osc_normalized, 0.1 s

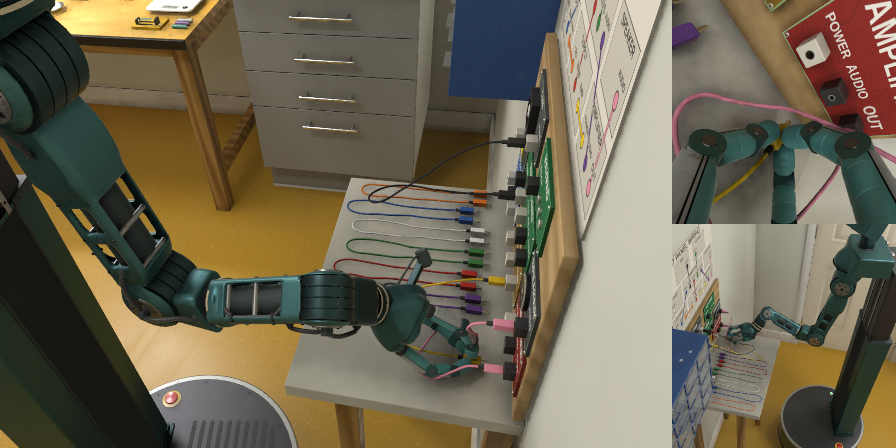R 576 -78 37, 82 -20 -53, 5 -91 42, 6, tips 0 -13 152, 6 3 149, -12 7 152. Camera 447 -539 746, -6 72 -69, 100 3 -6

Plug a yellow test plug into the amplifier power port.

[0.000, 0.000, 0.000, 0.000, 0.000, 0.000, 1.00, 0.000, 0.000, 0.000, 0.000, 0.000, 0.000, 0.000, 0.000, 0.000]
